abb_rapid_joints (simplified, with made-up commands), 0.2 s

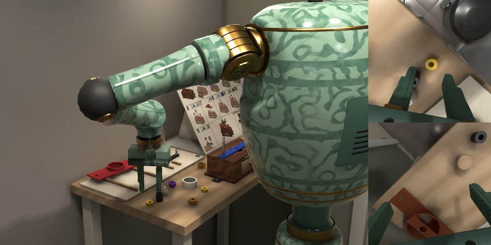R joints 58 58 -68 100 100 -100 79, 445 -331 112, 1 -1 -100, 14 99 0, 106. L joints 44 74 -78 125 80 -81 41, 295 330 55, 0 0 -100, 62 78 0, 36. Torso joints 396. Base. Camera -888 938 697, 81 -49 -32, -52 -85 0
T_ROB_R: MoveAbsJ [57.7,57.8,-68.0,99.9,100.2,-100.3,78.7], v10, fine, tool0;
T_ROB_R: g_MoveTo 106.1;
T_ROB_L: MoveAbsJ [44.5,73.7,-78.1,124.6,80.0,-81.3,40.8], v10, fine, tool0;
T_ROB_L: g_MoveTo 36.4;
Set_torso [396.3];
Set_base [0.0,0.0,0.0];

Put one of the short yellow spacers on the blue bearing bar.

T_ROB_L: MoveAbsJ [44.0,73.9,-78.2,123.8,79.5,-80.1,40.1], v40, fine, tool0;
